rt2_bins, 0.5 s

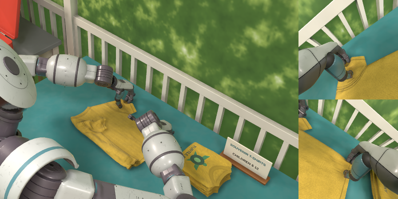R 750 -125 20, 0 0 -100, 100 -5 0, 35, tips 22 32 152, 30 87 154, 6 90 153. L 837 176 21, 0 0 -100, -100 4 0, 36, tips 22 -33 152, 30 -87 153, 6 -90 153. Base. Camera -318 -859 1414, 60 45 -66, 65 -76 6

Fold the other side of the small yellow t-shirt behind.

0 123 129 127 128 128 128 255 129 138 126 128 120 126 128 121 128 123 128 127 128 128 128 254 129 120 126 128 136 127 128 135 128 128 128 128
